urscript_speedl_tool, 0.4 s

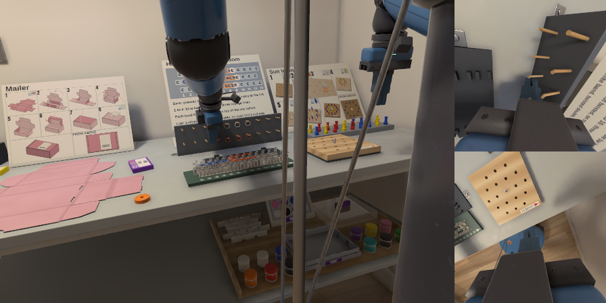R 374 87 649, 0 99 14, 100 0 -2, 2. L -66 200 836, -6 90 42, -26 -42 87, 2. Base. Camera 250, -2 28 96, 100 8 0

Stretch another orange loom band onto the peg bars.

speedl(in_tool([0.000, 0.000, 0.000, 0.00, 0.00, 0.00]), a=5) # right
rq_move(239) # right
speedl(in_tool([0.001, 0.007, 0.004, 0.00, 0.00, 0.00]), a=5) # left
rq_move(223) # left
set_base([0.000, 0.000, 0.000])
